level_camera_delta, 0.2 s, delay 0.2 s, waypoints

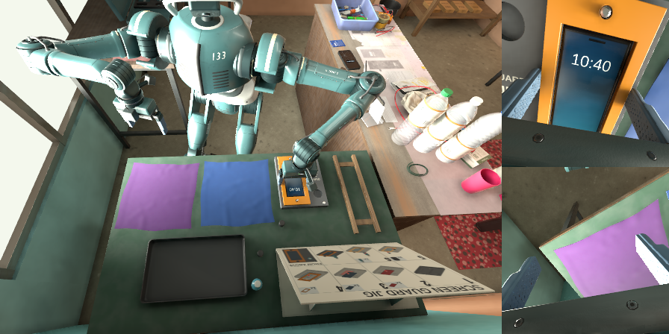R -327 619 498, 0 100 0, 97 0 -24, 110. L 190 762 370, 2 100 0, -100 2 -6, 95. Base. Camera 798, 3 87 49, 100 -4 0

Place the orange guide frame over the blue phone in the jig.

R500500500 L500500500500500500514 B500500500
